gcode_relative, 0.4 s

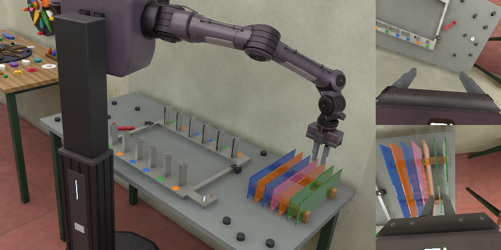R 250 -737 191, 0 1 -100, -26 -97 -1, 22. L 544 109 435, 0 0 -100, 0 100 0, 110. Base. Camera -1063 -899 891, 80 42 -44, 48 -87 6

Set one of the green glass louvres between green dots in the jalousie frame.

T1 G91 G1 X0.4 Y-1.0 Z-81.5 A-0.4 B-0.3 C0.0 S21.9
T2 G91 G1 X0.4 Y-0.2 Z-0.1
